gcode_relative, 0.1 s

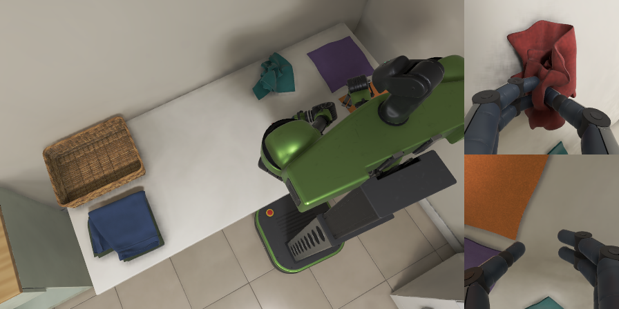R 388 -351 141, 0 0 -100, -57 82 0, 39, tips 0 -28 145, 12 27 147, -12 27 147. L 407 -34 49, 18 46 -87, 28 83 49, 1, tips 0 7 144, 12 -10 146, -12 -12 145. Base. Camera -159 455 1560, 34 -12 -93, -40 -92 -3

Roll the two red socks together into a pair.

T1 G91 G1 X0.1 Y-0.4 Z-0.2 A0.0 B0.0 C0.0 S39.0
T2 G91 G1 X-0.3 Y-0.2 Z-0.3 A0.8 B-0.1 C0.8 S0.0
